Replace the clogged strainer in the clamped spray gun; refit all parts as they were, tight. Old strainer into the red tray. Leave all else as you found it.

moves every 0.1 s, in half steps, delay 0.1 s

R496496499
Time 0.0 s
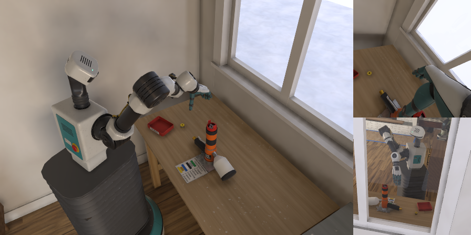C542 R515717520500600500563500578096t515488623i521606624m504606625r487607622l472604602e470632434

R496492499
R496484499e501492496
R496470499e501478496
R496458499500500498500e501464496
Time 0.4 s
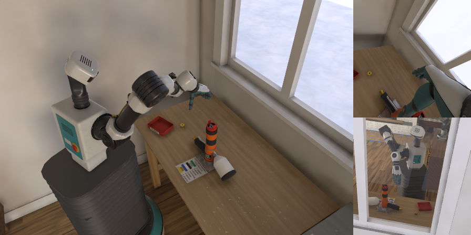C542 R514715520500600500563500578096t515488623i521606624m504606625r487607622l472604602e470632434

R496450499e498456498
R496444497e494450499
R496434497502500498500e491448492
R494432497e492452485
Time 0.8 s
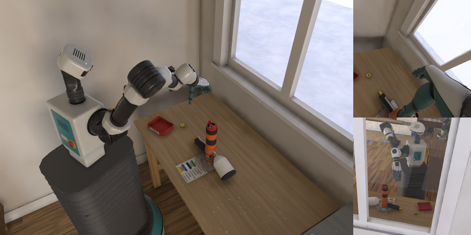C542 R514705519501600501563499578096t515488623i521606624m504606625r487607622l472604602e468622434

R493432495505500497500e495454481
R493434495e493456481
R493434495502500498500e493456481
R493434495502500498500e495452483
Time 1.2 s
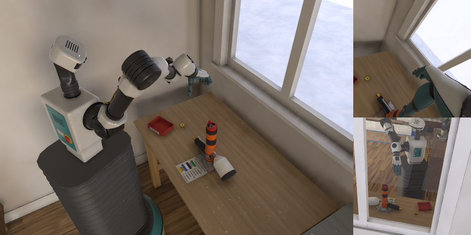C542 R514692518502600503563496578096t515488623i521606624m504606625r487607622l472604602e465612431

R492434497502500498500e497452483
R492438497502500498500e498454486
R494440497e498456486
R494438497500500498500e498456486
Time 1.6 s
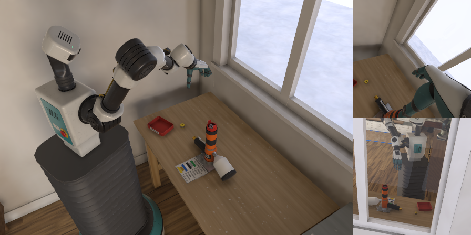C542 R513680517503600505563494578096t515488623i521606624m504606625r487607622l472604602e463601429

R496436497500500498500e498454486
R494438499500500498500e500454488
R496440499e502454488
R496444501500500500500e504456490
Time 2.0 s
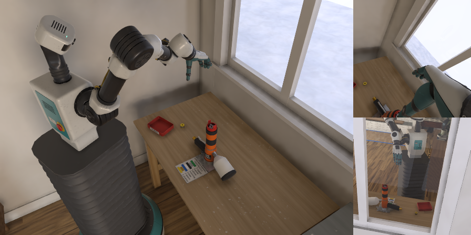C542 R512668517505600506563492577096t515488623i521606624m504606625r487607622l472604602e462591428

R496446501e504456490
R496454501500500500500e512462490
R498466502e516472488
R498480502e514486490
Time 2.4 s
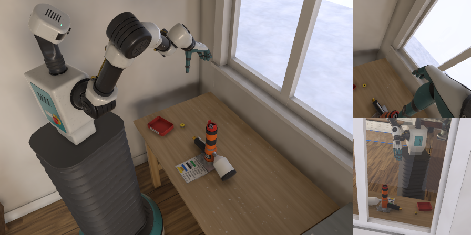C542 R512658516505600506563492577096t515488623i521606624m504606625r487607622l472604602e462581427

R498492502
hold
hold
hold
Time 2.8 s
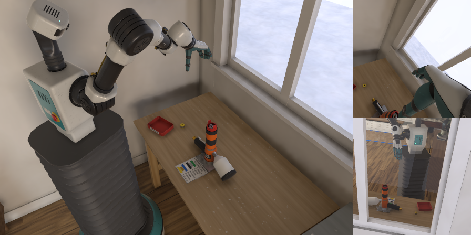C542 R512657516505600506563492577096t515488623i521606624m504606625r487607622l472604602e463578427

hold
hold
B497498496
B490492488
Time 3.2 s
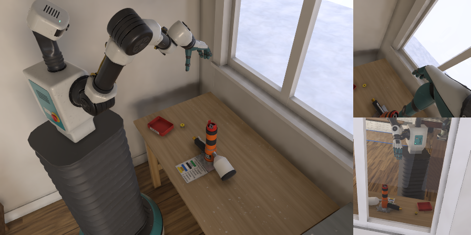C542 R512657516505600506563492577096t515488623i521606624m504606625r487607622l472604602e463578427

B481486479
B474481472
B472480469
B475482472
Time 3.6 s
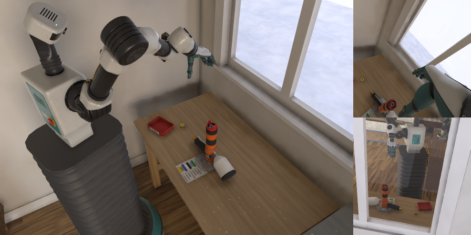C542 R514657498505600506568492573096t515488623i521606624m504606625r487607622l472604602e460579412

B481486479
B491493489
hold
hold
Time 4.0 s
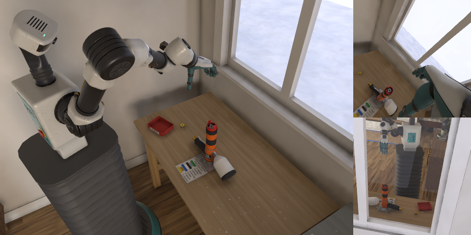C542 R514656480505600507572492569096t515488623i521606624m504606625r487607622l472604602e455578400

hold
hold
hold
hold
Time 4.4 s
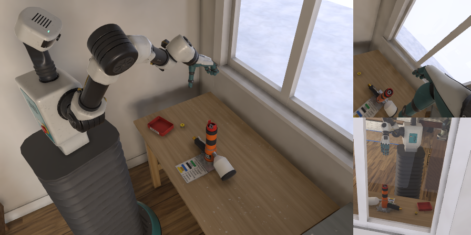C542 R515657484506600505571492570096t515488623i521606624m504606625r487607622l472604602e455578399

hold
hold
hold
hold
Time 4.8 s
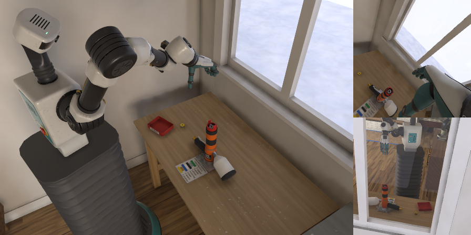C542 R515657482506600506571492569096t515488623i521606624m504606625r487607622l472604602e455578399

hold
hold
R498496498
R500496498
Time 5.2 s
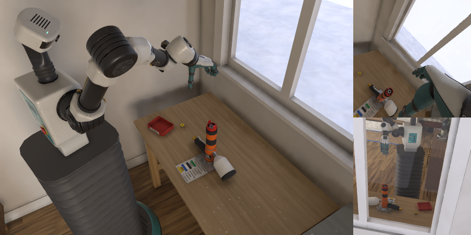C542 R515657482505600506571492569096t515488623i521606624m504606625r487607622l472604602e455578399

R502494498502500498500
R504494498
R506494496502498498500
R510494492502498496500
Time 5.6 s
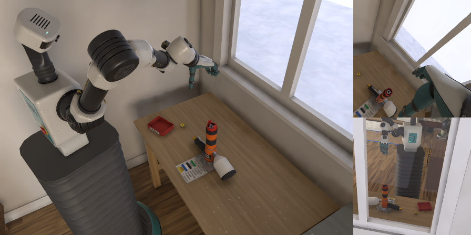C542 R516656482506600507571491569096t515488623i521606624m504606625r487607622l472604602e456580397

R510492490504500496500
R513492489504500496500
R515492489504500496500
R517492489504500494500
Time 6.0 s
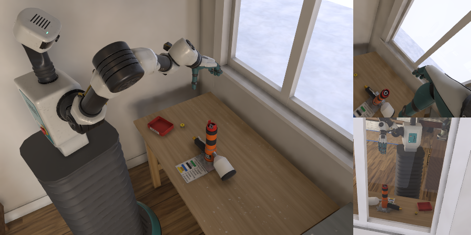C542 R519655479509599509571487570096t515488623i521606624m504606625r487607622l472604602e459584391

R519492487504500494500
R519492485506500492500
R521494485506500492500
R523496485508500492500
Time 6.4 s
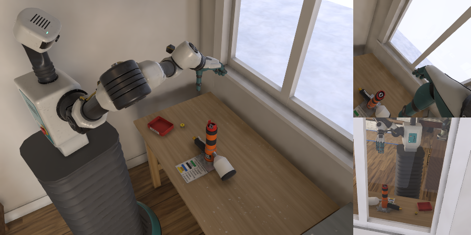C542 R523654476513598513570482569096t515488623i521606624m504606625r487607622l472604602e463592383

R525496485508502492500
R527496483508504492500
R527498483508504490500
R527500483508504490500
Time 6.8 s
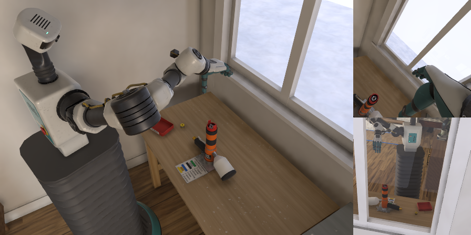C542 R529654473518597518570474567096t515488623i521606624m504606625r487607622l472604602e468604375

R527502485508504490500
R529504485510506490500
R529506487510508490500
R526508489510510492500
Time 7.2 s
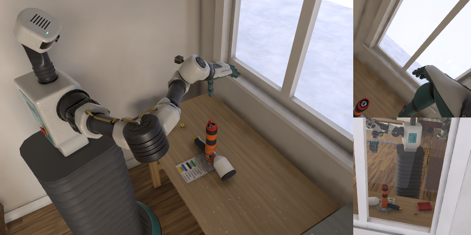C542 R535655469525594525570465562096t515488623i521606624m504606625r487607622l472604602e473622368

R526508489510510492500
R526512491512512493500
R526514493512512493500
R524516495512514495500
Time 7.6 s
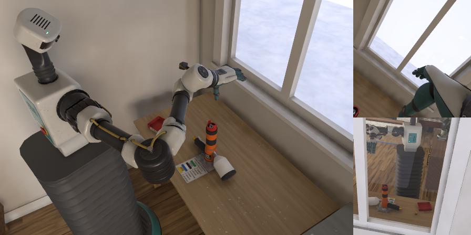C542 R541657467532590530572457554096t515488623i521606624m504606625r487607622l472604602e477642366

R524518497510514496500e509618524
R524522497510514496500e504616538
R524524499508516496500
R524534499506518498500
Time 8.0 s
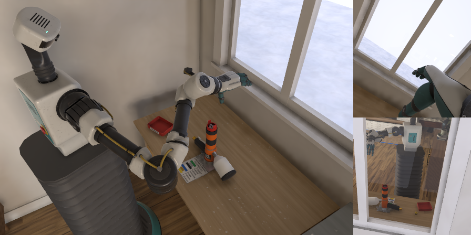C542 R546661465537587533576451543096t515488623i521606624m504606625r487607622l472604602e479664371

R522534499504518500500
R520536501504516502500
R514540505502516502500
R510544510502516504500
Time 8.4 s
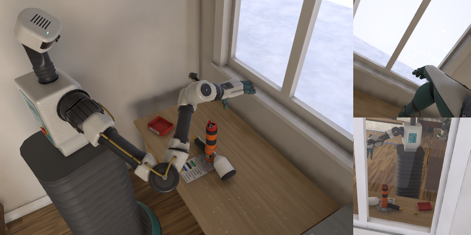C542 R551669464540586532581450532096t515488623i521606624m504606625r487607622l472604602e478684382

R503544516502516508500
R499546520500514510500
R493544522498512510500
R491548524497512512500
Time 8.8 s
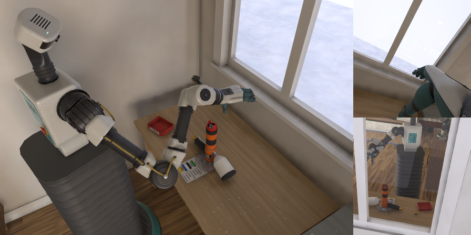C542 R552679467539588528586455523096t515488623i521606624m504606625r487607622l472604602e475699398

R489550528495510514500
R487554531491506516500
R486556535489502516500
R482558539487500517500
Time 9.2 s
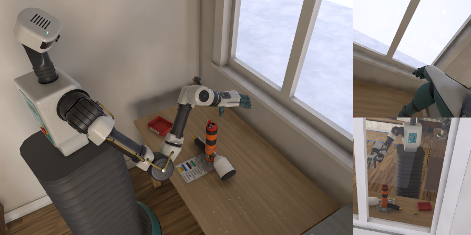C542 R550690472531592523591464520096t515488623i521606624m504606625r487607622l472604602e470708414

R480556541485498517500
R474552543485496517500
R472548543487494515500
R468542543487492515500
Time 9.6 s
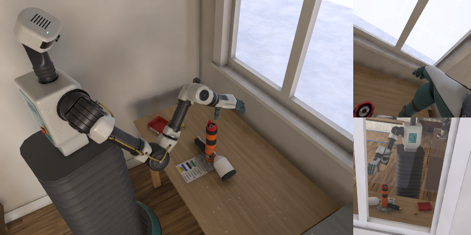C542 R546702480519597514594478524096t515488623i521606624m504606625r487607622l472604602e465712430

R468536543487490515500
R468530541489490514500
R468526539489492512500
R468520535492492510500
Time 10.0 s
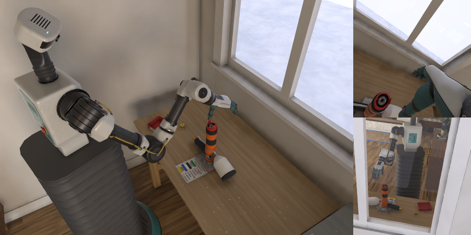C542 R539710488509599507594490532096t515488623i521606624m504606625r487607622l472604602e461713441

R471516531492492510500
R475514527494492508500
R479508521494494506500
R481506517496496506500
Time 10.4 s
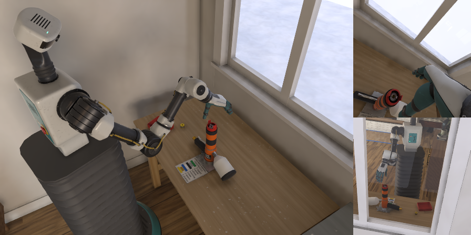C542 R534714494502600502593497537096t515488623i521606624m504606625r487607622l472604602e457713449

R487502511498498504500
R492500508
hold
R496496500
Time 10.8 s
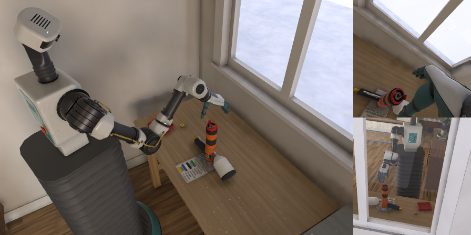C542 R532715496500600500592500538096t515488623i521606624m504606625r487607622l472604602e456713452

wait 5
R494494500
hold
hold
hold
